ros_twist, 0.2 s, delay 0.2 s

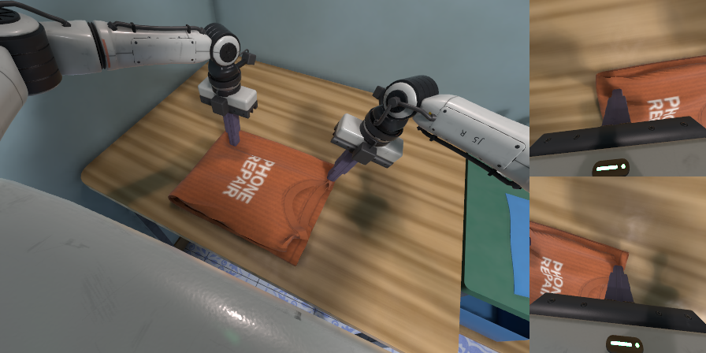R 537 22 820, 1 26 -96, 8 -96 -26, 0. L 541 302 822, 1 0 -100, -5 -100 0, 0. Base. Head 24 54. Camera 135 29 1319, 53 24 -81, 41 -91 0

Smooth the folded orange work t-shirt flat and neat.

right_twist: {linear: {x: 0.000, y: 0.000, z: 0.000}, angular: {x: 0.00, y: 0.00, z: 0.00}}
right_gripper: {position: 0.000}
left_twist: {linear: {x: 0.000, y: 0.000, z: 0.000}, angular: {x: 0.00, y: 0.00, z: 0.00}}
left_gripper: {position: 0.000}
cmd_vel: {linear: {x: 0.000, y: 0.000}, angular: {z: 0.00}}
head: {pan: 0.00, tilt: 0.00}
